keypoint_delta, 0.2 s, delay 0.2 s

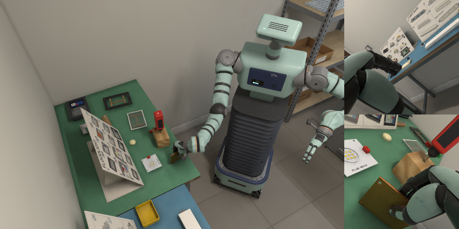R -19 1106 797, -16 99 0, -62 -10 78, 1, tips 12 31 104, 17 49 104, 4 41 104. L 571 986 680, -29 89 -35, 56 46 69, 81, tips 13 10 103, 18 -89 104, 3 -89 105. Base. Camera 1165, -3 71 70, 100 4 0

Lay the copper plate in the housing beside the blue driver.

R497500504504501496498500503t500498500i500502500m500501500 L500500500t500500500 B500500500
